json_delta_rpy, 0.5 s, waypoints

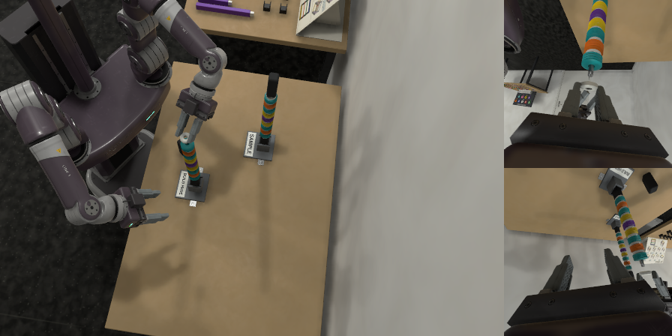R 452 -170 383, 33 62 -71, -88 47 0, 60. L 383 23 426, 11 -70 -71, 99 16 0, 29. Base. Camera 845 -329 1568, -21 32 -93, 78 63 4

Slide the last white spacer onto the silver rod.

{"right": {"position": {"x": -0.2, "y": 0.0, "z": 0.1}}, "left": {"position": {"x": 0.4, "y": 2.2, "z": -1.8}, "grip": 0.21}, "base": {"forward": 0.2, "left": -0.2, "turn_left": 0.0}}
